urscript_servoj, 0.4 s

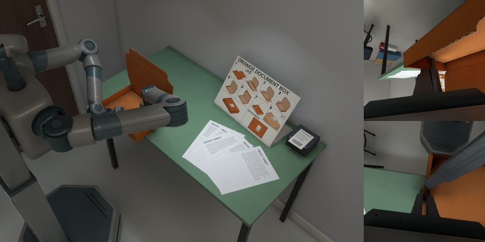R joints 92 33 -119 108 83 -63 76, 549 -163 815, 0 1 -100, 0 100 1, 9. L joints 79 6 -122 123 0 -76 105, 497 -155 862, 65 -55 -52, 64 77 0, 0. Torso joints 712. Base. Camera -207 -1146 2223, 48 48 -74, 72 -70 1
servoj([1.6137, 0.5724, -2.0751, 1.8781, 1.4550, -1.0942, 1.3219]) # right
rq_move(237) # right
servoj([1.3751, 0.1009, -2.1279, 2.1465, -0.0007, -1.3278, 1.8393]) # left
rq_move(255) # left
set_torso([0.712])
set_base([0.000, 0.000, 0.0000])

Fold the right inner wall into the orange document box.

servoj([1.6249, 0.5713, -2.0717, 1.8948, 1.4606, -1.1074, 1.3363]) # right
rq_move(255) # right
servoj([1.4239, 0.0896, -2.1011, 2.1683, 0.1133, -1.3207, 1.8211]) # left
set_torso([0.710])
set_base([0.000, 0.000, 0.0003])
